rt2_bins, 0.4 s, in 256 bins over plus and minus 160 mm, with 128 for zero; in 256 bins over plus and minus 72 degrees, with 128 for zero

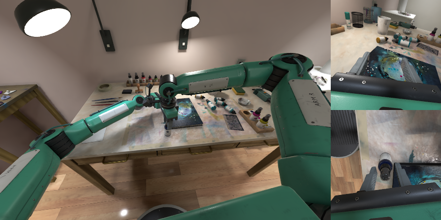R 499 -101 83, 0 0 -100, 99 14 0, 42. L 697 -163 91, 26 -95 -18, -96 -27 0, 72. Base. Camera 138 -17 496, 74 -15 -66, -20 -98 0

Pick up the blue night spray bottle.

0 128 128 128 128 128 128 242 128 128 128 128 128 128 88 128 128 128
